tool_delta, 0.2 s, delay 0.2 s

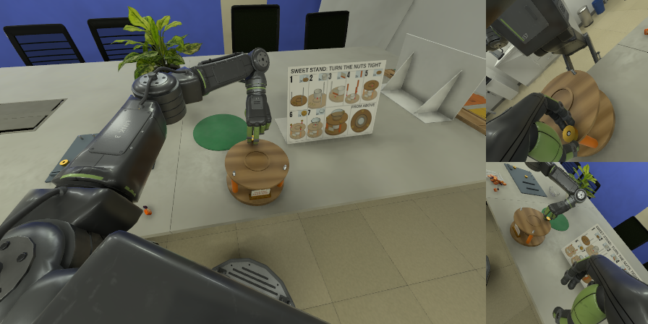R 437 165 190, 1 100 -3, -63 2 77, 36, tips 15 21 125, 23 72 125, 6 73 125, -10 40 66, -22 39 60. L 30 379 425, 1 100 -1, -6 1 100, 23, tips 15 -28 124, 24 -65 125, 6 -66 126, -10 -43 56, -22 -42 51. Base. Head 20 50. Camera 509, 0 77 64, 100 0 0

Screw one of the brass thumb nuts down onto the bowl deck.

R500500500500500500501t500500500i500500500m500500500r500500499l500500500 L499501500500501416515t500507500i500492500m500493500r500502504l500502504 B500500500
